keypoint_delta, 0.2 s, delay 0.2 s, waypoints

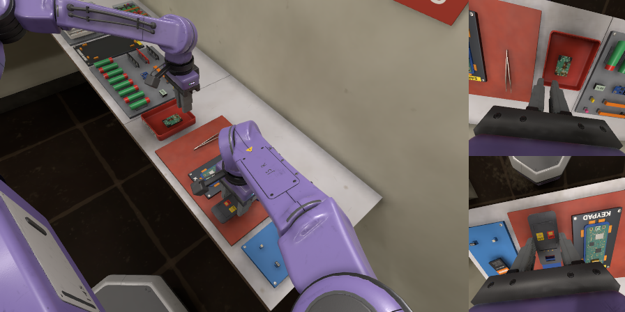R 36 582 303, -1 100 0, -64 0 77, 47. L -109 542 580, 0 100 0, -64 0 77, 15. Base. Camera 1406, 5 80 60, 100 -6 0

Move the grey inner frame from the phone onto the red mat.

R501522497495500505504501494 L497500501503500499503500499 B500500500
